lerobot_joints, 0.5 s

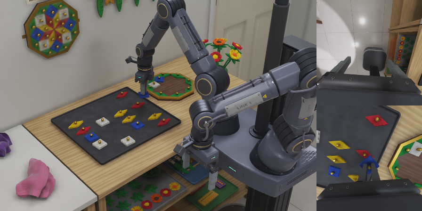R joints 74 23 -13 102 8 33 -31, 110 -618 92, 3 -4 -100, -86 -51 0, 11. L joints -16 20 3 102 -22 66 29, 423 140 280, 0 0 -100, 0 -100 0, 110. Torso joints 531. Base. Camera 1110 868 1189, -49 -67 -55, -81 59 0
{"right_j1.pos": 73.7, "right_j2.pos": 23.0, "right_j3.pos": -12.6, "right_j4.pos": 102.3, "right_j5.pos": 7.9, "right_j6.pos": 32.6, "right_j7.pos": -31.2, "right_grip.pos": 10, "left_j1.pos": -16.0, "left_j2.pos": 20.3, "left_j3.pos": 2.7, "left_j4.pos": 102.1, "left_j5.pos": -21.9, "left_j6.pos": 65.9, "left_j7.pos": 29.0, "left_grip.pos": 100, "t1.pos": 531.1, "forward.pos": 0.0, "left.pos": 0.0, "turn_left.pos": 0.0}

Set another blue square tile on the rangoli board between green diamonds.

{"right_j1.pos": 90.4, "right_j2.pos": 29.5, "right_j3.pos": -11.2, "right_j4.pos": 89.2, "right_j5.pos": 15.4, "right_j6.pos": 39.8, "right_j7.pos": -35.6, "right_grip.pos": 6, "left_j1.pos": -16.0, "left_j2.pos": 20.4, "left_j3.pos": 2.7, "left_j4.pos": 102.1, "left_j5.pos": -21.9, "left_j6.pos": 65.9, "left_j7.pos": 29.1, "left_grip.pos": 100, "t1.pos": 531.3, "forward.pos": 0.0, "left.pos": 0.0, "turn_left.pos": 0.0}
